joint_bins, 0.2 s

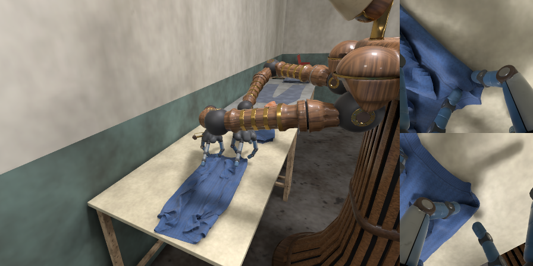R joints 40 95 -113 126 81 -68 -93, 517 -124 854, 0 0 -100, -100 1 0, 40, tips 0 -30 179, 145 0 158, 0 30 179, -146 0 158. L joints 5 80 -99 72 84 -78 -112, 714 -120 818, -1 0 -100, 100 -1 -1, 32, tips 0 26 178, 143 0 161, 0 -25 177, -145 0 158. Torso joints 293. Base. Camera 219 1002 1492, 42 -82 -39, -90 -43 -6

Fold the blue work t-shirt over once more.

128 128 128 128 128 128 128 52 128 128 128 128 128 128 128 128 128 128 128 128 128 128 128 128 128 128 128 11 128 122 126 122 128 133 128 136 124 132 128 131 128 128 128 128
